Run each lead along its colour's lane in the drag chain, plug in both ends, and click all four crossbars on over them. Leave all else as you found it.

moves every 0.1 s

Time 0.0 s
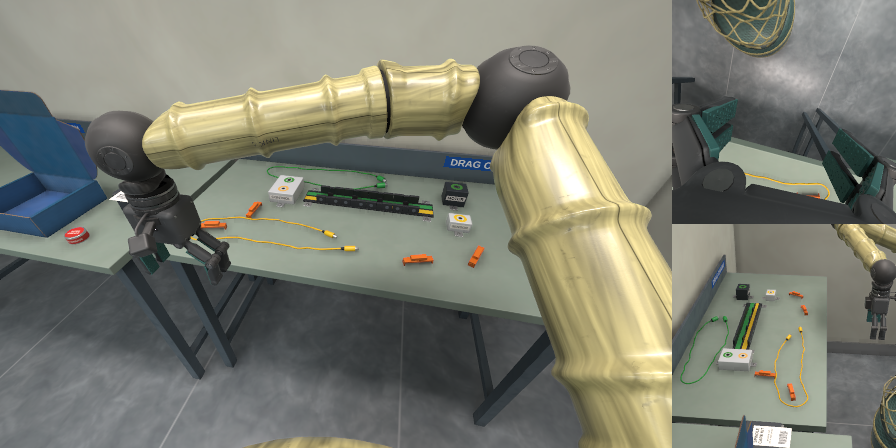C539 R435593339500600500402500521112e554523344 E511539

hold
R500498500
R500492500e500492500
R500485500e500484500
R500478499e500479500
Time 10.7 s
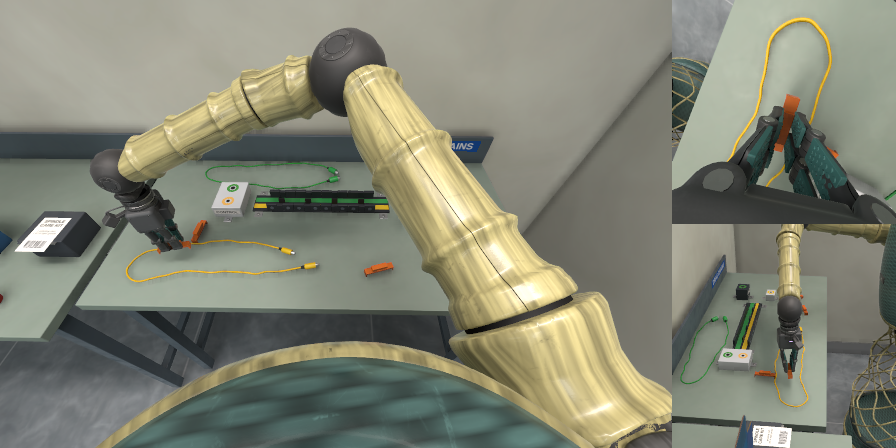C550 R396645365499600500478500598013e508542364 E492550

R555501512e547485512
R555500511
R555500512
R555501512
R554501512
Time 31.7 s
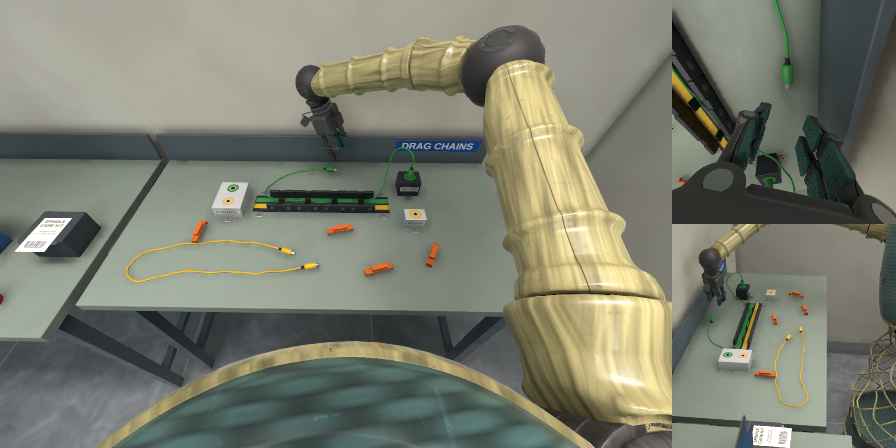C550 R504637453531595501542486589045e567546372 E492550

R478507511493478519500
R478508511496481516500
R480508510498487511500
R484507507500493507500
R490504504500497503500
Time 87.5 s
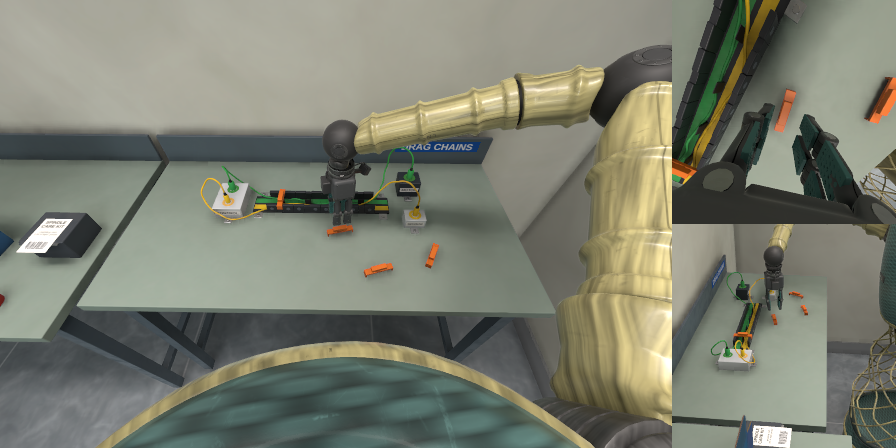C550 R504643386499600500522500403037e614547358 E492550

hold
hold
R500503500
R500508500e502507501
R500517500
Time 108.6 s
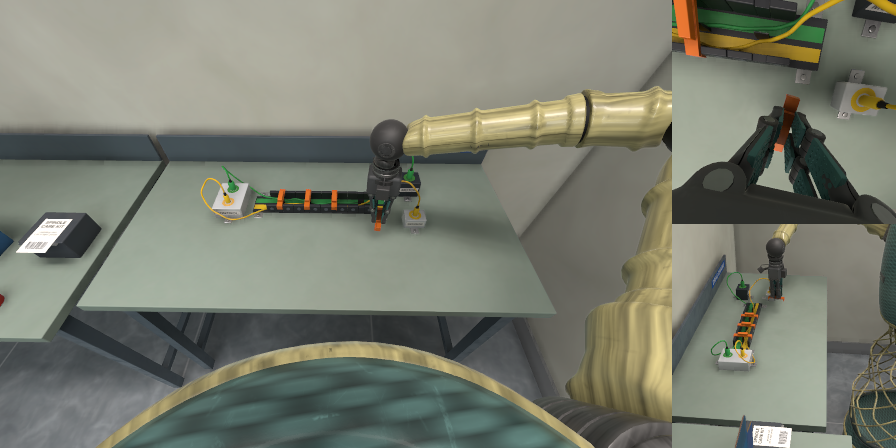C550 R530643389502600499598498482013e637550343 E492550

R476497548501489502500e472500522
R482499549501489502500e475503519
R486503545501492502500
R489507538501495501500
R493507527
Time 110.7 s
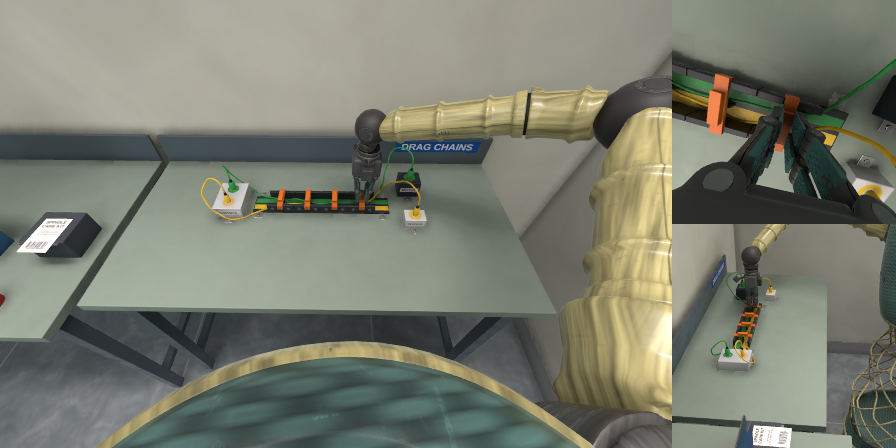C550 R523651414497600500600503497013e622556356 E492550

R501505500500500497500
R499509500
R499513500
R499515500
R500513500
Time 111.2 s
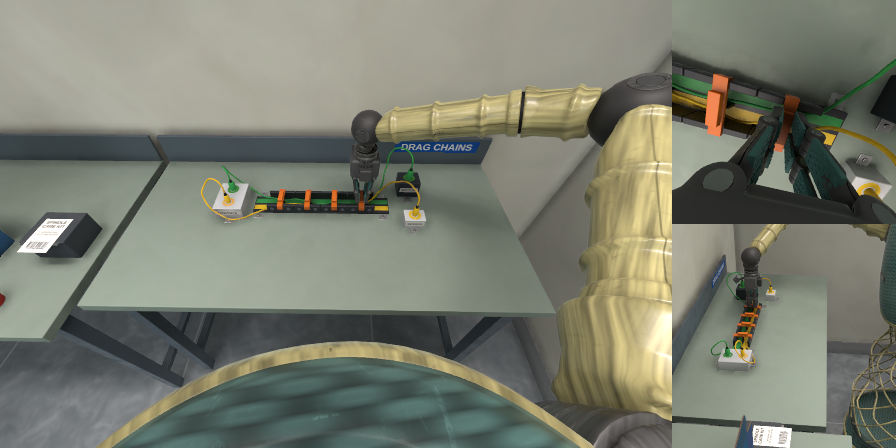C549 R522652415500600500600500497014e619556358 E492550

R500506500500500500500
R500499500e502502499
R500497500
hold
hold
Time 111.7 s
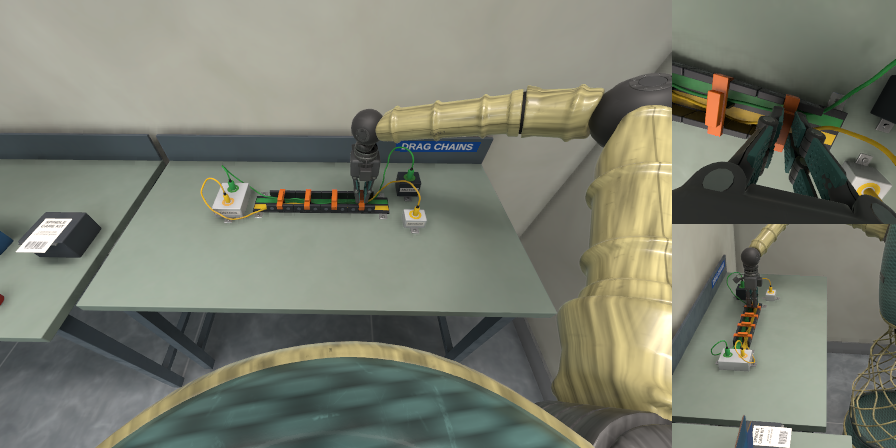C550 R522652414500600500600500497013e620556356 E492550

R499497500500500500523
hold
hold
hold
R500497499
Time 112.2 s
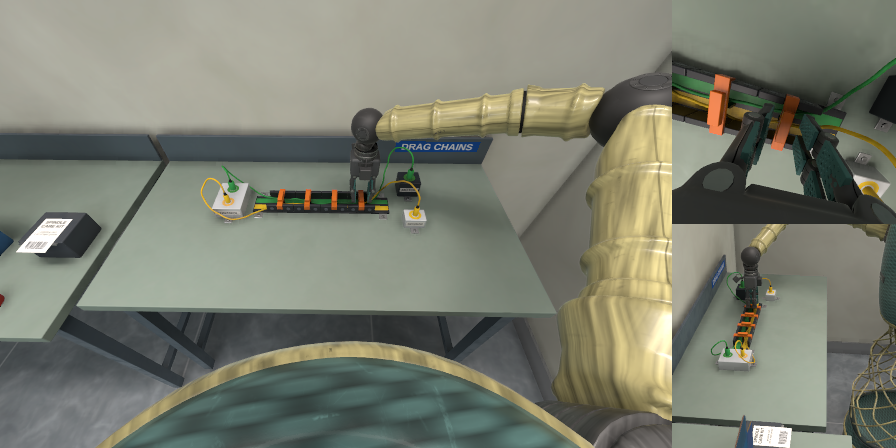C550 R522651414500600500600500497037e620555356 E492550

R500492499
R500483499500500500511
R499474498
R499465492500500500520
R500459483
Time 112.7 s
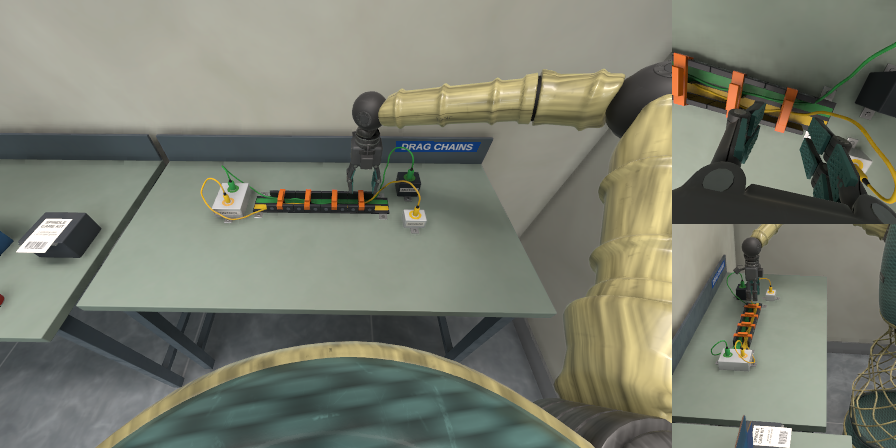C550 R522638412500600500600500497059e622550354 E492550

R500460478500500500510
R499466477e510486490
R499475480499500499503e507492493
R500485487e505494495
R499492493
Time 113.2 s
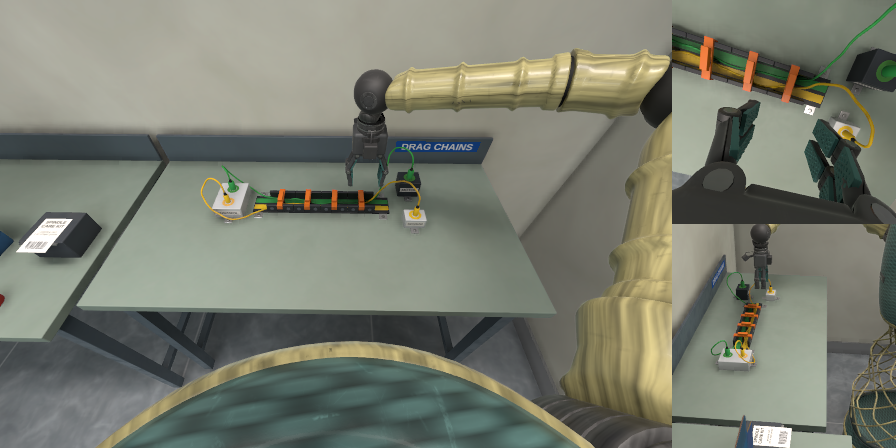C550 R522624402500600500600500497070e627543349 E492550

R499497497
hold
hold
hold
hold
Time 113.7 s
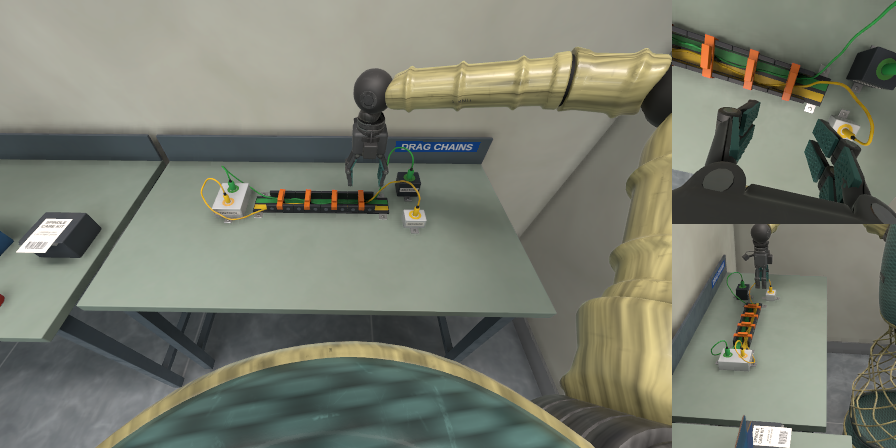C550 R522624402500600500600500497071e627542349 E492550

hold
hold
hold
hold
hold
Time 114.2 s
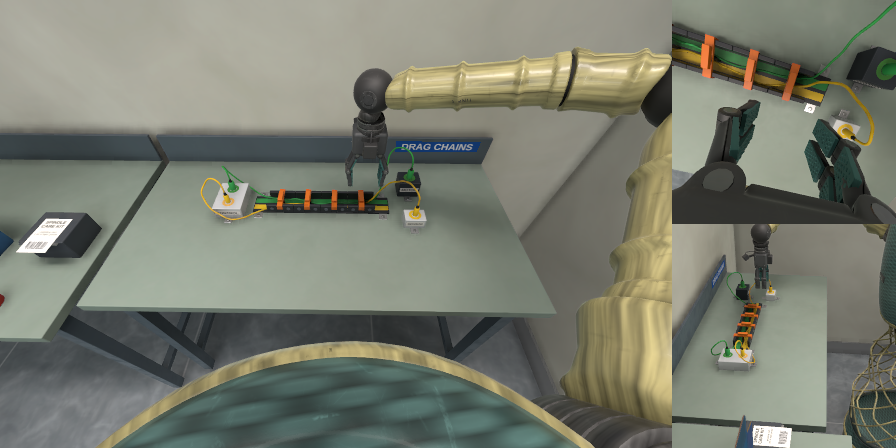C550 R522624402500600500600500497071e627542349 E492550

done
